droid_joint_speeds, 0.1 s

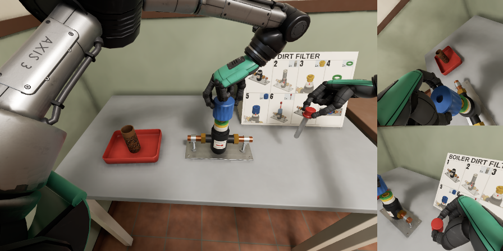R joints 73 18 -34 45 86 -84 -14, 626 -98 193, -39 46 -80, 77 64 0, 10, tips 15 29 124, 15 64 125, 7 45 62, -10 43 56, -22 42 51. L joints 125 11 -126 70 118 -110 161, 507 137 233, 0 -2 -100, 46 -89 1, 52, tips 15 -13 124, 24 -81 125, 6 -81 125, -10 -42 56, -22 -42 51. Torso joints 282. Base. Head 27 38. Camera 115 39 503, 65 36 -67, 46 -89 -4

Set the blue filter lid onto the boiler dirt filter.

[-0.01, 0.01, 0.00, 0.03, 0.00, 0.00, 0.01, 1.00, 0.000, 0.000, 0.000, 0.000, 0.000, 0.000, 0.000, 0.000, 0.000, 0.000, 0.000, 0.000, 0.000, 0.000, 0.000, -0.11, -0.01, -0.02, -0.14, -0.03, 0.02, -0.05, 0.61, 0.000, 0.000, 0.000, 0.000, 0.000, 0.000, 0.000, 0.000, 0.000, 0.000, 0.000, 0.000, 0.000, 0.000, 0.000, 0.001, 0.000, 0.000, 0.00, 0.00, 0.00]
